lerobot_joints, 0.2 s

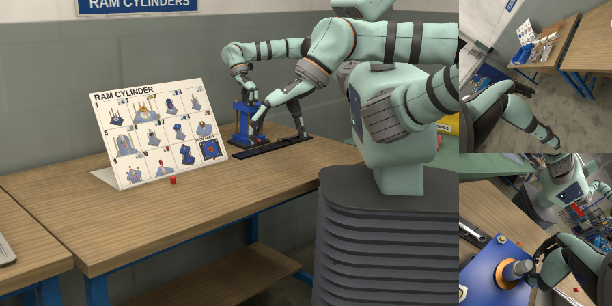R joints 78 92 -72 83 -89 125 21, 420 -424 158, 0 0 -100, -58 82 0, 5, tips 14 25 90, 15 50 92, 6 37 55. L joints 74 147 -50 132 129 -69 57, 328 436 309, 0 0 -100, -94 -35 0, 81, tips 13 10 103, 18 -89 104, 3 -90 105. Torso joints 204. Base. Camera 346 1295 576, 8 -94 -33, -100 -9 1
{"right_j1.pos": 78.2, "right_j2.pos": 92.3, "right_j3.pos": -71.7, "right_j4.pos": 83.1, "right_j5.pos": -89.3, "right_j6.pos": 125.2, "right_j7.pos": 21.2, "right_grip.pos": 7, "right_thumb_x.pos": 14.1, "right_thumb_y.pos": 25.4, "right_thumb_z.pos": 90.1, "right_index_x.pos": 15.4, "right_index_y.pos": 50.0, "right_index_z.pos": 91.9, "right_middle_x.pos": 5.7, "right_middle_y.pos": 37.1, "right_middle_z.pos": 54.9, "left_j1.pos": 73.7, "left_j2.pos": 146.9, "left_j3.pos": -50.0, "left_j4.pos": 131.7, "left_j5.pos": 128.6, "left_j6.pos": -69.3, "left_j7.pos": 57.4, "left_grip.pos": 100, "left_thumb_x.pos": 12.7, "left_thumb_y.pos": 10.3, "left_thumb_z.pos": 103.3, "left_index_x.pos": 17.8, "left_index_y.pos": -89.0, "left_index_z.pos": 104.3, "left_middle_x.pos": 3.4, "left_middle_y.pos": -89.5, "left_middle_z.pos": 105.2, "t1.pos": 203.5, "forward.pos": 0.0, "left.pos": 0.0, "turn_left.pos": 0.0}

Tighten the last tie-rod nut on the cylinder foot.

{"right_j1.pos": 86.4, "right_j2.pos": 87.8, "right_j3.pos": -79.8, "right_j4.pos": 82.3, "right_j5.pos": -106.0, "right_j6.pos": 140.9, "right_j7.pos": -7.6, "right_grip.pos": 12, "right_thumb_x.pos": 14.1, "right_thumb_y.pos": 21.9, "right_thumb_z.pos": 90.1, "right_index_x.pos": 14.9, "right_index_y.pos": 55.0, "right_index_z.pos": 91.4, "right_middle_x.pos": 5.7, "right_middle_y.pos": 37.2, "right_middle_z.pos": 54.9, "left_j1.pos": 73.7, "left_j2.pos": 146.9, "left_j3.pos": -50.0, "left_j4.pos": 131.6, "left_j5.pos": 128.6, "left_j6.pos": -69.3, "left_j7.pos": 57.3, "left_grip.pos": 100, "left_thumb_x.pos": 12.7, "left_thumb_y.pos": 10.3, "left_thumb_z.pos": 103.3, "left_index_x.pos": 17.8, "left_index_y.pos": -89.0, "left_index_z.pos": 104.3, "left_middle_x.pos": 3.4, "left_middle_y.pos": -89.5, "left_middle_z.pos": 105.2, "t1.pos": 203.5, "forward.pos": 0.0, "left.pos": 0.0, "turn_left.pos": 0.0}
